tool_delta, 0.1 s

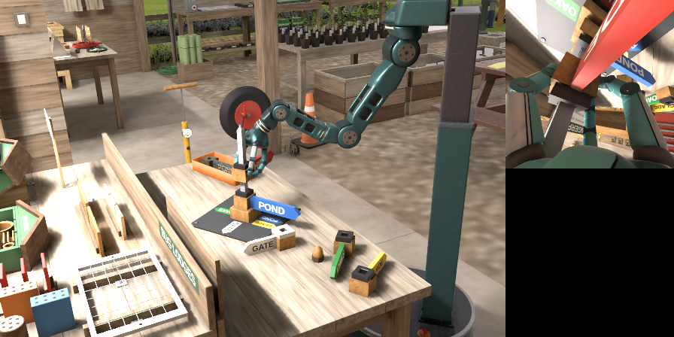R -43 705 1713, -23 87 -42, 85 -3 -53, 46, tips 0 -60 155, 15 9 153, -15 9 153. Base. Camera 892, -2 38 93, 100 5 0

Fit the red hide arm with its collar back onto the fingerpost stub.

R515499526500500500485t500534496i485491492m517490491 B500500500
